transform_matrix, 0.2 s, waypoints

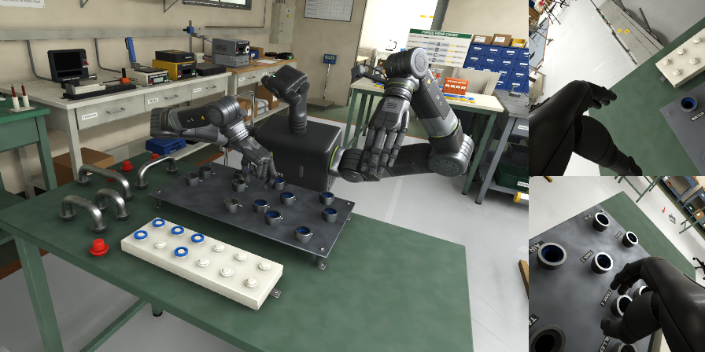R 425 10 967, 0 0 -100, -16 99 0, 42, tips 15 18 124, 24 75 125, 7 76 126, -10 41 65, -21 39 59. L 473 315 1134, 0 0 -100, -100 0 0, 96, tips 15 12 123, 21 -106 124, 4 -106 125, -13 -107 122, -28 -104 102. Base. Camera 1240 398 1411, -83 -37 -43, -44 89 8
right matrix: -0.987 -0.162 -0.003 0.425 -0.162 0.987 0.004 0.010 0.002 0.004 -1.000 0.967; gripper: 0.042; thumb: 0.015 0.018 0.124; index: 0.024 0.075 0.125; middle: 0.007 0.076 0.126; ring: -0.010 0.041 0.065; little: -0.021 0.039 0.059
left matrix: 0.000 -1.000 -0.002 0.473 -1.000 0.000 -0.003 0.315 0.003 0.002 -1.000 1.134; gripper: 0.096; thumb: 0.015 0.012 0.123; index: 0.021 -0.106 0.124; middle: 0.004 -0.106 0.125; ring: -0.013 -0.107 0.122; little: -0.028 -0.104 0.102
base: 0.000 0.000 0.000

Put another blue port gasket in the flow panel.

right matrix: -1.000 0.030 0.001 0.484 0.030 1.000 -0.001 0.002 -0.001 -0.001 -1.000 0.969; thumb: 0.014 0.018 0.124; ring: -0.010 0.040 0.066
left matrix: 0.000 -1.000 -0.002 0.473 -1.000 0.000 -0.002 0.315 0.002 0.002 -1.000 1.135
